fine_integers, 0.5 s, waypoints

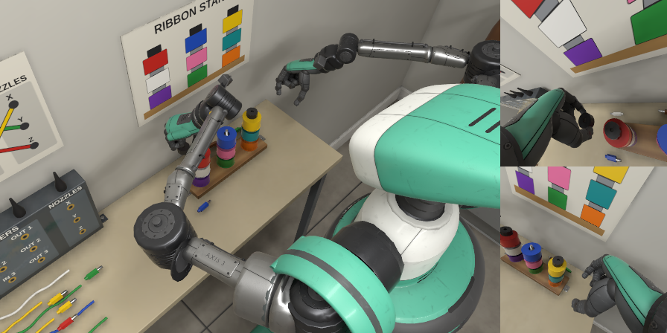R 492 -288 204, -4 31 -95, 99 11 -1, 30, tips 15 16 125, 15 77 125, 6 44 75, -9 40 66, -21 38 60. L 550 50 202, 0 0 -100, -83 -55 0, 15, tips 15 -26 124, 15 -69 125, 7 -45 65, -10 -41 58, -22 -41 52. Base. Camera -37 484 1081, 39 -46 -80, -71 -70 7
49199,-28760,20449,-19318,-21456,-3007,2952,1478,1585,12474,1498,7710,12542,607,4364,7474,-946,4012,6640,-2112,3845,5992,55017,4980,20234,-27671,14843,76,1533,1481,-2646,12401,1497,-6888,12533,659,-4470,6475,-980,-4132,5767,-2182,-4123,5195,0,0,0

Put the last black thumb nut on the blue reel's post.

49061,-29437,17995,-19459,-21416,-2922,2938,1461,1591,12478,1473,7734,12468,605,4373,7510,-949,4020,6657,-2112,3948,5991,53592,-5559,22632,-26560,16843,85,27,1596,-3417,12261,1605,-6137,12415,659,-4480,6477,-987,-4146,5759,-2124,-4040,5249,4,8,-2
